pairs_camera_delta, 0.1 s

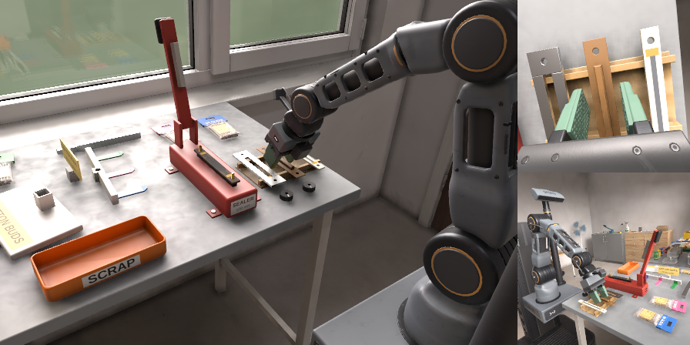R 46 -36 967, -32 53 79, 82 -27 51, 40. Camera 504, 5 -85 -53

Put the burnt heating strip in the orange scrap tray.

position x=-1 y=-6 z=-4
